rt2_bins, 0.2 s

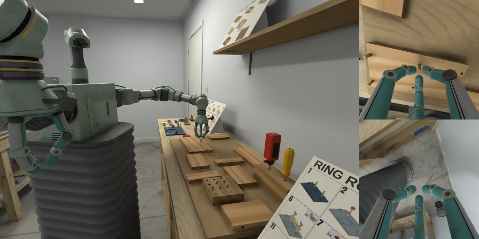R 252 -418 315, 0 0 -100, -59 -81 0, 16, tips 0 -16 147, 14 8 146, -14 8 146. L 513 469 86, 0 0 -100, 91 -42 0, 15, tips 0 15 146, 13 -8 146, -13 -7 147. Base. Camera 558 -668 462, -16 96 -22, 99 17 -1

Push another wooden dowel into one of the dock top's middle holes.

0 128 128 128 128 128 128 226 128 128 128 128 128 128 128 128 128 128 128 128 128 128 128 245 128 124 128 125 130 129 131 130 128 128 128 128
